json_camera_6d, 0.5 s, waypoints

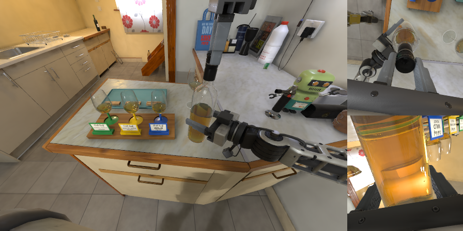R 80 0 406, -74 -35 57, -66 52 -54, 73. L 92 -136 262, 0 72 69, 10 -69 72, 31. Base. Head 12 44. Camera 406, 0 -72 -69
{"right": {"position": [0.080, 0.000, 0.406], "rotation": [0.107, 0.780, 0.617, -0.664, 0.518, -0.539], "gripper": 0.073}, "left": {"position": [0.092, -0.136, 0.262], "rotation": [-0.995, -0.070, 0.077, 0.103, -0.687, 0.720], "gripper": 0.031}, "base": [0.000, 0.000, 0.000], "head": [0.202, 0.763]}

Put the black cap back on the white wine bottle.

{"right": {"position": [0.080, -0.002, 0.404], "rotation": [0.102, 0.778, 0.620, -0.664, 0.517, -0.540], "gripper": 0.062}, "left": {"position": [0.092, -0.136, 0.260], "rotation": [-0.995, -0.072, 0.074, 0.103, -0.691, 0.716], "gripper": 0.021}, "base": [0.000, 0.000, 0.000], "head": [0.202, 0.762]}
